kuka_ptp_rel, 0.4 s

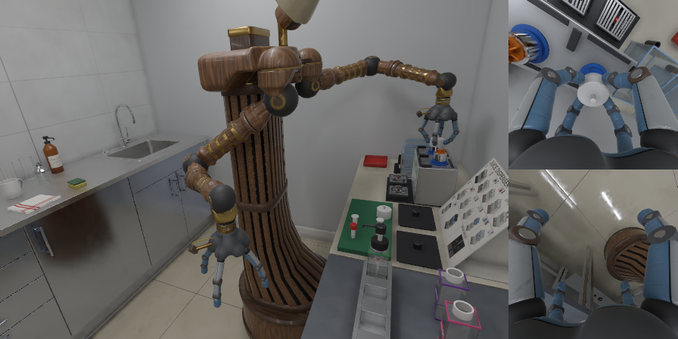R joints -6 -58 71 129 54 -97 -131, 3 -616 57, 0 0 -100, 0 100 0, 195, tips 0 -110 179, 109 0 179, 0 109 179, -109 0 179. L joints 53 98 -101 98 -83 78 -156, 703 327 254, 0 0 -100, -94 33 0, 52, tips 0 35 178, 36 1 178, 0 -36 178, -36 1 178. Torso joints 365. Base. Camera 383 -1243 695, -37 86 -36, 93 36 -9

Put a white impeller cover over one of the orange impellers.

L: GRIP(60.9)
L: SET_thumb({thumb_x 0.0, thumb_y 11.2, thumb_z 2.5})
L: SET_index({index_x 13.6, index_y 0.1, index_z 3.6})
L: SET_middle({middle_x 0.1, middle_y -13.0, middle_z 3.4})
L: SET_ring({ring_x -14.0, ring_y -1.0, ring_z 3.5})
